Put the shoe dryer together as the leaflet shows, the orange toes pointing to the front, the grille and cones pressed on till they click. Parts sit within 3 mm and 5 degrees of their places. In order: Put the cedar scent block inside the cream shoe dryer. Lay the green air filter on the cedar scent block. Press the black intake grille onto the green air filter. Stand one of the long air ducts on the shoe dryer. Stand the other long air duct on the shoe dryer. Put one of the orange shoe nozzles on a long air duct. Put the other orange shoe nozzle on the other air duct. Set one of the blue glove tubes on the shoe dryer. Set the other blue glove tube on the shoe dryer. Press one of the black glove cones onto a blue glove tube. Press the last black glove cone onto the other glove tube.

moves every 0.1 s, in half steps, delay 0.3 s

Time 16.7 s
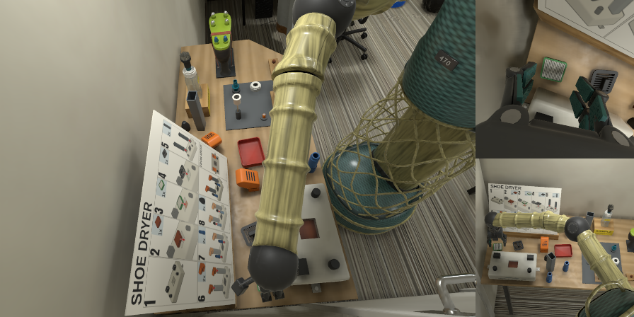C559 R507670266500600500482500598073e537567374

R496516496499498499495
R493534493499496499500
R494550492500496500500
R499552496500496500500e503542492
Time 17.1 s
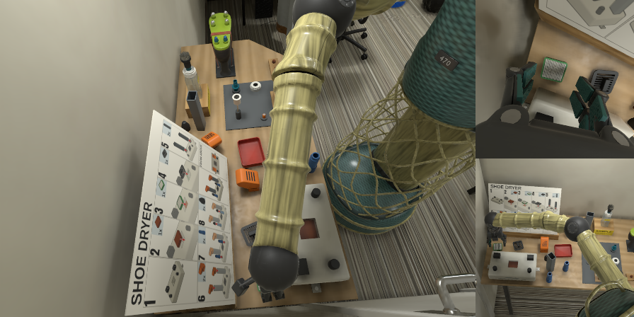C559 R507671266500600500481500598073e537568373

R500538500
R499522501499500501474
R500510500
R501506499
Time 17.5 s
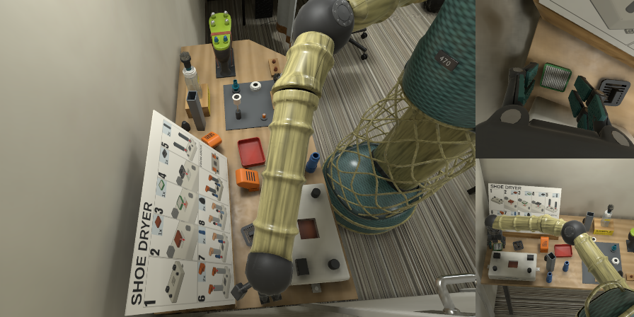C559 R506681265501600500479500598068e537576371

hold
R500506500
hold
hold
